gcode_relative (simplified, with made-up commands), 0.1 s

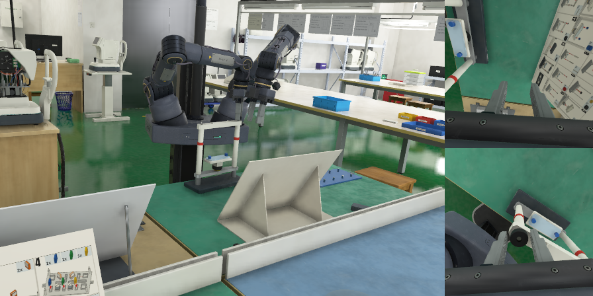R 288 115 1048, 0 0 -100, 87 -49 0, 36. L 512 98 1083, 9 -19 -98, 92 40 0, 36. Base. Camera 1974 -493 1389, -92 30 -26, 29 95 7

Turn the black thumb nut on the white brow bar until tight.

T1 G91 G1 X-0.7 Y-0.3 Z-0.5 A0.1 B-0.2 C9.9 S35.8
